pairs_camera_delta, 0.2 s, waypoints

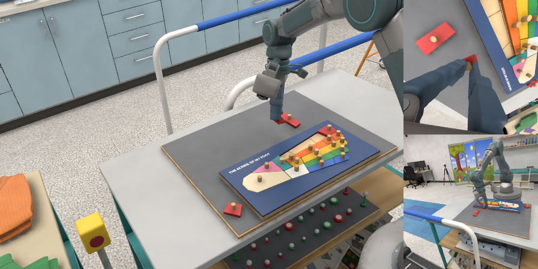R 227 -58 1116, 4 92 40, -32 39 -86, 11. Base. Camera 1508, -11 -81 -58

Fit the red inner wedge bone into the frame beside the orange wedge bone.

position x=+3 y=+21 z=-32 rotation rx=+2.2 ry=+19.8 rz=+14.8 grip=-1 | base forward=+0 left=+0 turn_left=+0.0
